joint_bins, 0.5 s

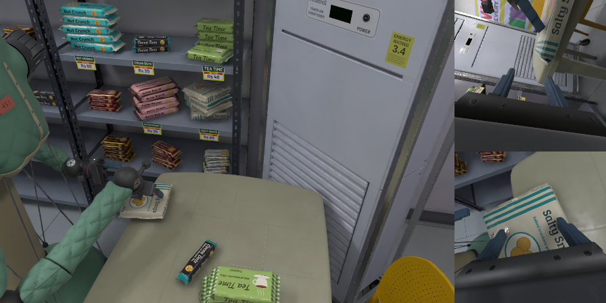R joints 26 35 -58 123 -131 69 -12, 532 33 53, 11 57 -82, 98 -19 0, 100. L joints -44 17 -19 131 -110 -19 19, 385 147 53, 99 -12 0, 0 0 -100, 59. Torso joints 708. Camera 896 -996 1010, -4 81 -58, 100 5 0

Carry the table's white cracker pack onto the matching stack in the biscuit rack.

126 129 131 132 130 128 134 234 128 128 128 128 128 128 128 137 128
